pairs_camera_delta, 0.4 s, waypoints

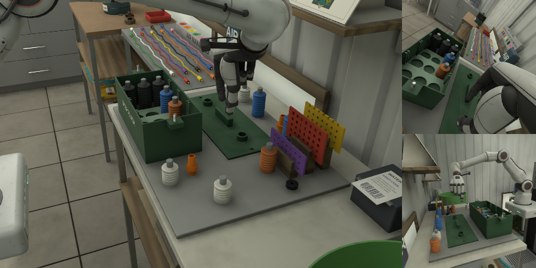R 63 -84 988, -3 82 58, -24 -57 79, 23, tips 22 35 176, 22 98 178, 9 62 105, -14 57 93, -30 56 85. Base. Camera 612, 0 -85 -52

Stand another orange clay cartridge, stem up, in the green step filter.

position x=+93 y=+66 z=-41 rotation rx=+0.0 ry=+5.1 rz=+2.0 grip=-1 thumb thumb_x=+0 thumb_y=+0 thumb_z=+0 index index_x=+0 index_y=-1 index_z=+0 middle middle_x=+0 middle_y=+0 middle_z=+0 ring ring_x=+0 ring_y=+0 ring_z=+0 little little_x=+0 little_y=+0 little_z=+0 | base forward=+0 left=+0 turn_left=+0.0
